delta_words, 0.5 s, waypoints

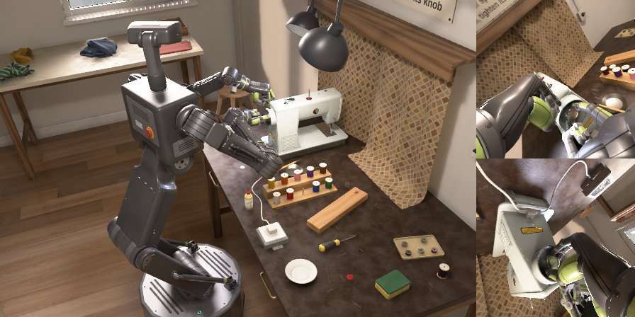R 70 990 1737, 93 6 38, -32 65 69, 27, tips 18 26 124, 22 69 126, 5 67 125, -10 43 56, -22 42 51. L 79 937 1747, 37 93 -4, -92 38 11, 0, tips 21 -44 81, 17 -47 124, 6 -43 74, -10 -40 66, -22 -38 60. Base. Camera 1214, -4 57 82, 100 6 0

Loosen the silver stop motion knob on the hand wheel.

R right 2 down 1 tipnear 22 tipright 7 close 14t497539482i498476492m501482492r499500499l501499500 L down 18 near 2 tipleft 2t501499501i500503499m500499500r500500500l500500500 B500500500
